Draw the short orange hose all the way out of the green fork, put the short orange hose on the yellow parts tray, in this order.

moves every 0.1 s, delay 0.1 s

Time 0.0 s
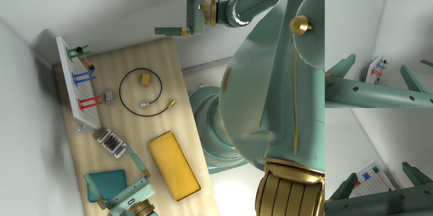C582 R495764356400507502504529595110e612735382 L465747255443507582582497557110e568736202

hold
R500499500 L500501500
Re502503499 L500503500e498499490
Re503507499 L500507500e497500484
Re505510498 L501510500e497503486
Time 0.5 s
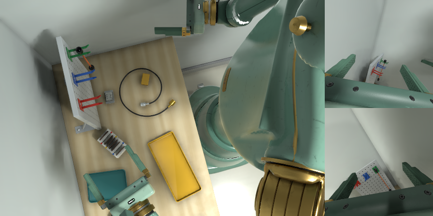C582 R495764356400508502504529595110e613737382 L465749255443507582582497557110e567736198

Re506512497 L500512500e497507489
Re506514497 L500515500e497510490
Re505516498 L500518500e497512491
Re505517500 L500519500e497514492
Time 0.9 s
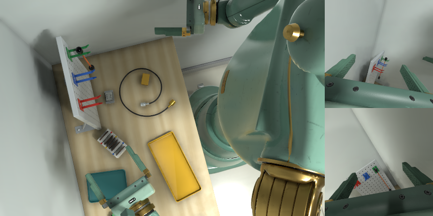C582 R495764356400508502504529596110e615741381 L465754255443507582582497557110e566739195

Re503517503 L500519500e498515493
Re501517505 L501519500e498516494
Re500517507 L501519500e498516494
Re499515509 L500518500e498515495
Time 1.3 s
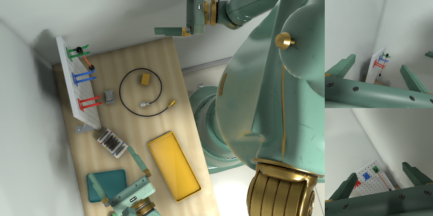C582 R495764356400508502504529595110e616748382 L465763255443507582582497557110e565746192

Re498514509 L500516500e498513495
R500500500e498512508 L500514500e498511496
Re498510506 L500511500e498509497
L500507500e499506497
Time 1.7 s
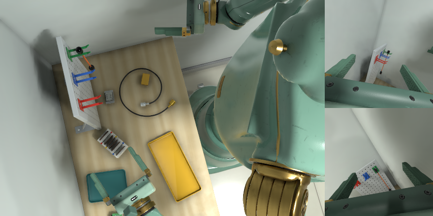C582 R495764356400507502504529596110e615755387 L465771255443507582582497557110e564753189

L500504500e499503497
L500502500e499500498
hold
hold
